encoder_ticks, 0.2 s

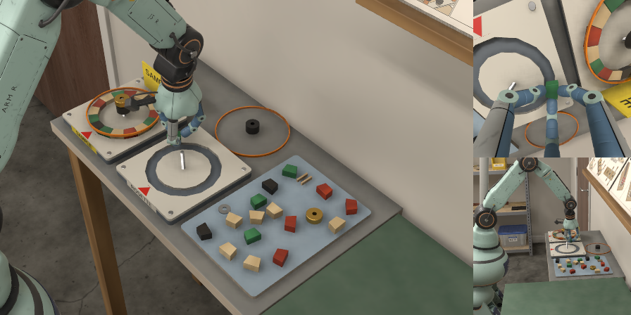R joints -15 29 108 10 32 -36, 459 160 53, 4 14 -99, 73 67 12, 16, tips 0 -19 146, 15 9 146, -10 6 144. Torso joints 289. Base. Camera -82 -757 1002, 43 58 -69, 80 -60 -1
1876,2380,3274,2160,2416,1641,16,0,-19,146,15,9,146,-10,6,144,289,0,0,2048

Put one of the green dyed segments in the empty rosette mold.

1878,2386,3272,2162,2413,1637,1,0,-15,144,12,4,143,-10,5,143,289,0,0,2048
